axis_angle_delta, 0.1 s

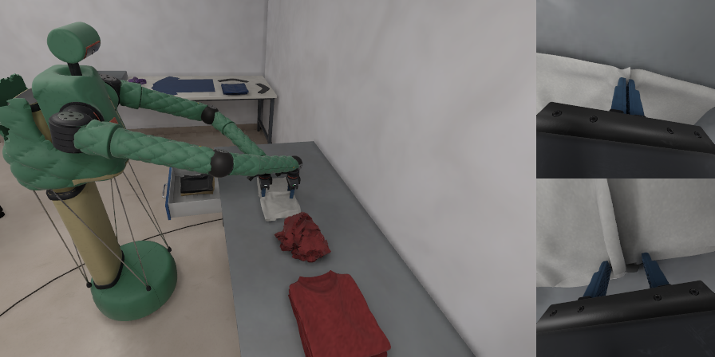R 1017 -111 822, -1 0 -100, 8 100 0, 52. L 855 -102 829, 0 0 -100, 8 100 0, 2. Base. Camera 569 -1282 1814, 21 79 -58, 98 -21 5

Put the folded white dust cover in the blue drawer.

right position: 0.0 0.0 -0.8; rotation: -0.39 -0.92 -0.10 0.3
left position: 0.1 0.0 -0.6; rotation: -0.23 -0.53 -0.81 0.1; gripper: 0.0
base: 0.0 0.0 0.0
